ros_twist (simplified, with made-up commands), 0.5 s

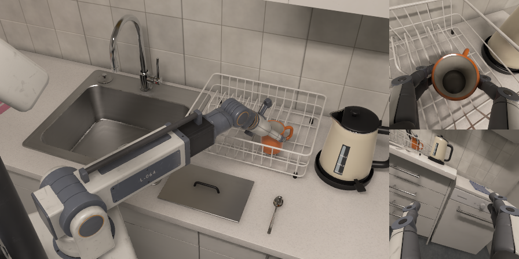R 556 -480 -6, 69 72 -7, 67 -60 43, 126, tips 0 -75 146, 12 74 147, -12 74 147. L 689 346 104, 68 19 -71, 27 -96 0, 66, tips 0 44 145, 12 -39 147, -12 -40 147. Camera 84 -494 1028, 28 69 -67, 92 -39 -3

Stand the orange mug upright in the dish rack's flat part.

right_twist: {linear: {x: 0.000, y: 0.000, z: 0.000}, angular: {x: 0.00, y: 0.00, z: 0.00}}
right_gripper: {position: 0.126}
right_thumb: {thumb_x: 0.000, thumb_y: 0.000, thumb_z: 0.000}
right_index: {index_x: 0.000, index_y: 0.000, index_z: 0.000}
right_middle: {middle_x: 0.000, middle_y: 0.000, middle_z: 0.000}
left_twist: {linear: {x: -0.001, y: -0.001, z: -0.021}, angular: {x: 0.00, y: 0.00, z: 0.00}}
left_gripper: {position: 0.051}
left_thumb: {thumb_x: 0.000, thumb_y: 0.000, thumb_z: 0.000}
left_index: {index_x: 0.000, index_y: 0.000, index_z: 0.000}
left_middle: {middle_x: 0.000, middle_y: 0.000, middle_z: 0.000}
